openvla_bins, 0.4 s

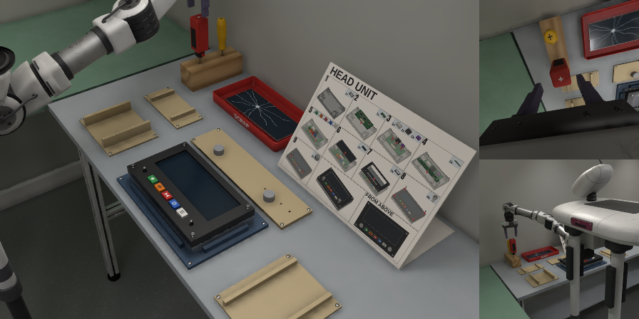R -121 -441 1586, -1 75 66, 58 54 -61, 66. Base. Camera 1804, 1 -76 -65

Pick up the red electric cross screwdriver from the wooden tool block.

129 146 142 128 125 128 153 128 128 128
